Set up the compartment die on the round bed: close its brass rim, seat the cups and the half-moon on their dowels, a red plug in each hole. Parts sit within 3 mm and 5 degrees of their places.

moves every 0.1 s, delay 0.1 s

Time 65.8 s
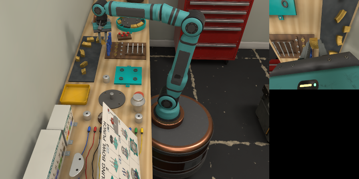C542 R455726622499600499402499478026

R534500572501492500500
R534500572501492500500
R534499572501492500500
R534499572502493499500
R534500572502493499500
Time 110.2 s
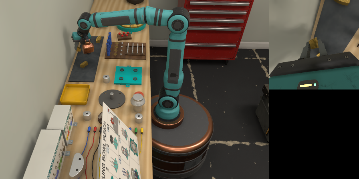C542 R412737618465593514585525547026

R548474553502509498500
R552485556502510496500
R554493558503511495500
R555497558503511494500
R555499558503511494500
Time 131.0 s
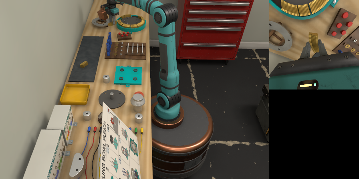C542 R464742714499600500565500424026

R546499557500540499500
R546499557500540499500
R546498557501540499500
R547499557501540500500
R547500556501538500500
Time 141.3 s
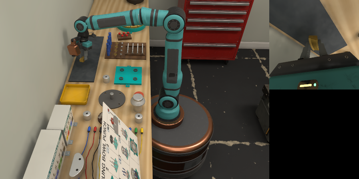C542 R422745601492599487585500447026

R519450552500497500500
R523463563500497500500
R526477570501496500500
R527487573501496500500
R527494574501496500500
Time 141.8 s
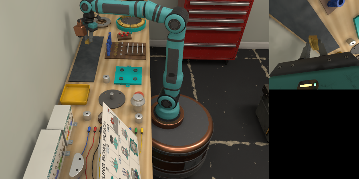C542 R430727626492599486587500452026

R527498575501496499500
R528500575501496499500
R528500575501496499500
R528499575500496500500
R528499575500496500500
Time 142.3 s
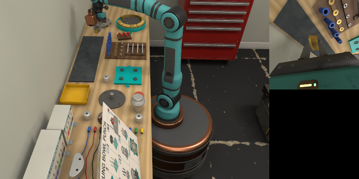C542 R442726659493599486590500457026

R527500575501496500500
R527500575501496499500
R527500575501496499500
R527500575501496499500
R528500575501496500500
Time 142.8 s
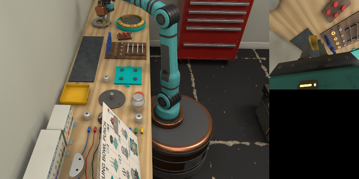C542 R453726692494599485593500463026

R528499575501496500500
R528500575501496500500
R527502574500496499500
R527507573500496499500
R526514572
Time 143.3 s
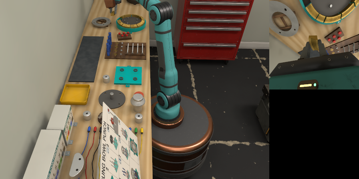C542 R464727725495599485595500469026

R524525566501498500500
R520535557501498500500
R514539539
R509537523
R505528510
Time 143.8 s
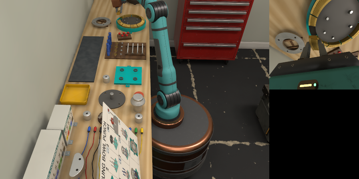C542 R473740750495599485596500472026

R502519503
R501509501
hold
hold
hold
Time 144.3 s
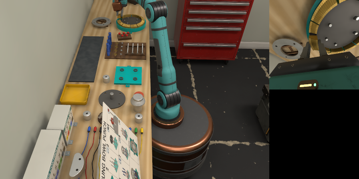C542 R473747752496599485596500472026

hold
hold
R500498498
R500498497
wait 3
R500503500
R500509500
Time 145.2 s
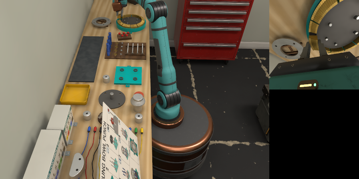C542 R473747752496599485596500472026

R500513500
R501513499
R501512498
R501511498
R500507499
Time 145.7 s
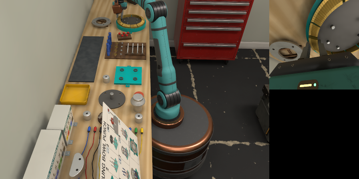C542 R473752752496599485596500472026

hold
hold
R501499499500500500513
hold
hold
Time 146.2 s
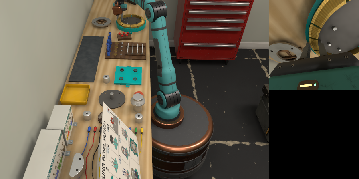C542 R473755752496599485596500472027

hold
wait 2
R500491499
R500482498
R500464496
R500449491
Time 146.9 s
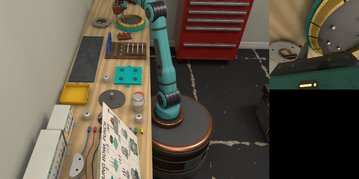C542 R473751752496599485596500472039

R499441477
R498441462500500500521
R497451446
R496463435501500500500
R496477428
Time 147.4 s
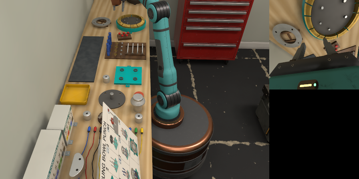C542 R472728738496599485596500472060

R495487425502500500500
R496494424503500499500
R496497423503500499500
R495498423503500499500
R495498423503500500500
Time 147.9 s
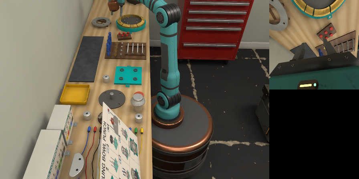C542 R470724705497599489596500472060

R495499423503500500500
R496499423503500499500
R496499423503500499500
R495499423503500499500
R495498423
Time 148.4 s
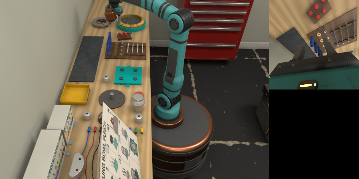C542 R468724672498600495596500471060

R495498423502500499500
R495499424502500500500
R495499423503500500500
R495499423502500500500
R495498423
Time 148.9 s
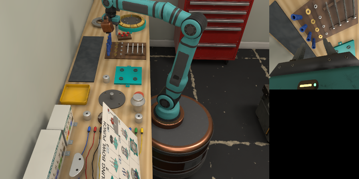C542 R466724638500600500596500471060

R495499423
R495498423
R494499422
R494499422
R494502423
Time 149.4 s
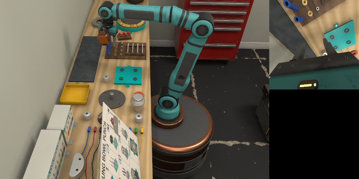C542 R464724604500600501596501471060

R495507424
R495516426
R495527430
R496540441
R497548454
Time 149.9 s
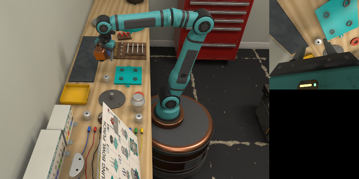C542 R462731572500600501596501471060

R498548471
R499541484
R500529493
R500518498
R500509500
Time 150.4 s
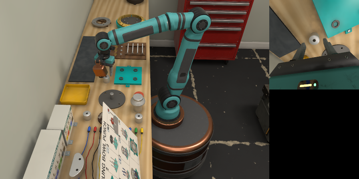C542 R461749562500600500596500471060

R500503500
hold
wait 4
R501499501
hold
hold
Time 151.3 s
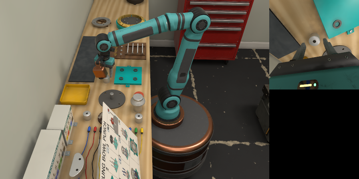C542 R461751562500600500596500471060

hold
R502506501
R503513501
R503516501
R502513500
R501508500
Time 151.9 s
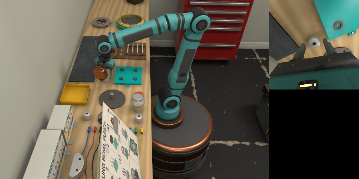C542 R462755562500600500596500471060

hold
hold
hold
R501499500500500500460
R501499500500500500460
R501499500500500500460
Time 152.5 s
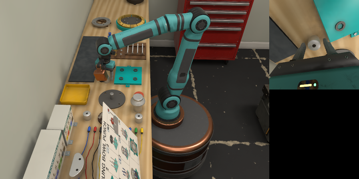C542 R462757562500600500596500471060

R501499500500500500460
hold
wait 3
R501491500
R501481501
R504465506
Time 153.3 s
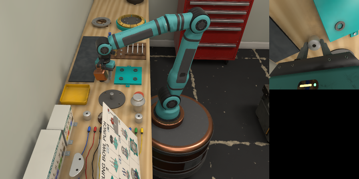C542 R462756562500600500596500471041

R508454515
R517455534
R525465552
R530480565
R529491571
